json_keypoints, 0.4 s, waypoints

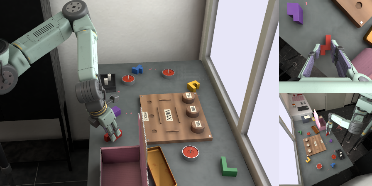R 586 -138 801, 27 17 -95, 55 -83 1, 31. Base. Camera 471 -1027 1672, 19 77 -61, 97 -24 0
{"arm": {"points": [553.8, -159.0, 914.3, 572.2, -117.3, 800.4, 600.2, -159.6, 800.8]}, "base": [0.0, 0.0, 0.000]}

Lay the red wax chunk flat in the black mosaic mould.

{"arm": {"points": [498.9, -136.7, 1048.3, 519.6, -98.2, 934.5, 543.3, -134.0, 934.8]}}
